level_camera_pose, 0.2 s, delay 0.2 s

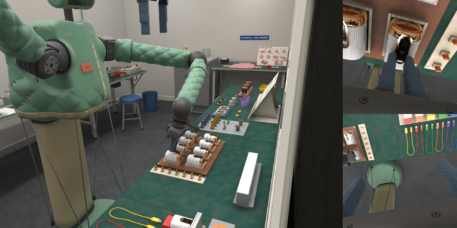R -44 9 719, 0 100 0, -33 0 -94, 110. L -9 547 1072, -22 97 9, -41 0 -91, 13. Camera 624, -1 33 94, 100 3 0
R489502430500600500467500406110 L498637518478597509459500409013

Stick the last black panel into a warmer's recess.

L498638518478597509459500409010
